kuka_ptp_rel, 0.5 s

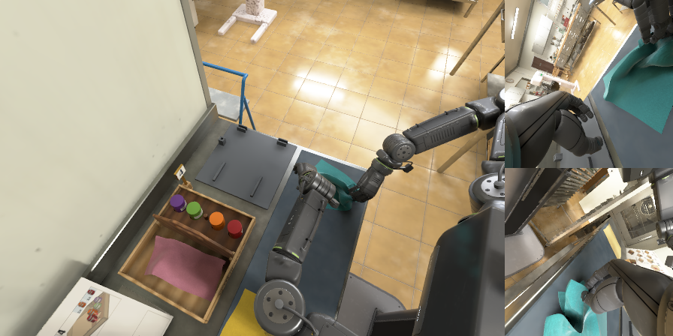R joints 55 98 -84 138 104 -35 -80, 304 -257 52, 31 2 -95, -10 100 -1, 0, tips 14 39 101, 17 50 105, 3 46 104, -11 43 102, -23 45 92. L joints 82 3 -94 90 55 -51 12, 486 -183 99, 34 4 -94, -18 98 -3, 34, tips 13 -18 104, 18 -63 105, 3 -66 105, -10 -65 102, -23 -67 92. Torso joints 757. Base. Camera 391 239 857, 29 -44 -85, -86 -51 -3

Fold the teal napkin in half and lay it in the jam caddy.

R: PTP_REL {A1 0.00, A2 -0.03, A3 0.02, A4 0.03, A5 -0.09, A6 -0.01, A7 0.12}
L: PTP_REL {A1 -4.76, A2 -8.24, A3 1.96, A4 -11.62, A5 6.37, A6 -0.59, A7 1.84}
L: GRIP(27.4)
L: SET_thumb({thumb_x 0.7, thumb_y -4.1, thumb_z -0.1})
L: SET_index({index_x 0.0, index_y 3.6, index_z 0.0})
L: SET_middle({middle_x 0.0, middle_y 5.0, middle_z 0.0})
L: SET_ring({ring_x 0.0, ring_y 5.6, ring_z 0.1})
L: SET_little({little_x -0.3, little_y 6.6, little_z 0.0})
